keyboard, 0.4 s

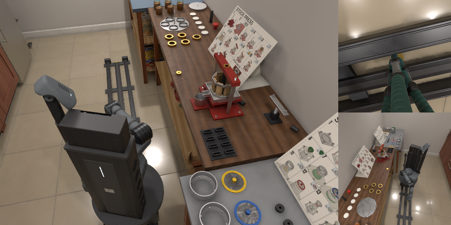R -420 1617 1150, 0 100 0, -67 0 74, 6. Base. Camera 1648, -1 72 69, 100 1 0

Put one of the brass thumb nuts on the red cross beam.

> a2 f6 s1 z2
